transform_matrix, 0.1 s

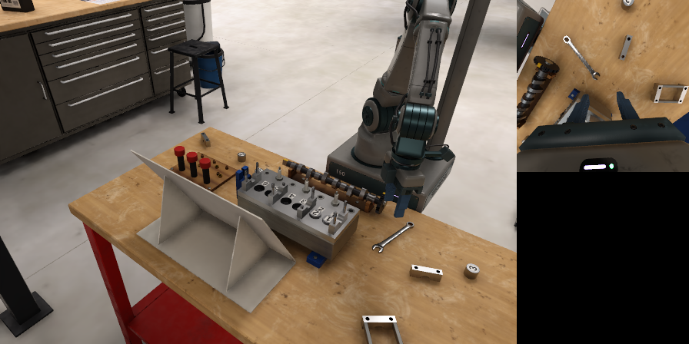R 435 205 183, 0 0 -100, 70 72 0, 51. Base. Camera 1190 402 783, -63 -52 -58, -64 77 0
matrix: -0.717 0.697 0.003 0.435 0.697 0.717 0.001 0.205 -0.001 0.003 -1.000 0.183; gripper: 0.051
base: 0.000 0.000 0.000

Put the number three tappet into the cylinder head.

matrix: -0.851 0.526 0.003 0.413 0.526 0.851 0.002 0.254 -0.002 0.003 -1.000 0.168
